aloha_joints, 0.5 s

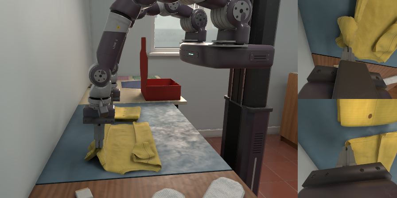R joints -17 66 20 75 0 16 -73, 483 -62 59, 5 2 -100, -100 0 -5, 4. L joints 9 64 21 72 -1 19 -98, 507 257 73, 5 1 -100, -100 1 -5, 2. Torso joints 845. Base. Camera 451 970 403, -14 -96 -25, -99 14 1
[0.149, 1.120, 0.373, 1.260, -0.013, 0.338, -1.719, 0.02, -0.292, 1.158, 0.350, 1.301, 0.003, 0.278, -1.278, 0.04, 0.845, 0.000, 0.000, 0.000]

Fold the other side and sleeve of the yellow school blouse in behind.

[0.167, 0.956, 0.503, 1.467, 0.028, 0.089, -1.778, 0.00, -0.315, 1.036, 0.460, 1.464, -0.053, 0.050, -1.200, 0.01, 0.845, 0.000, 0.000, 0.000]
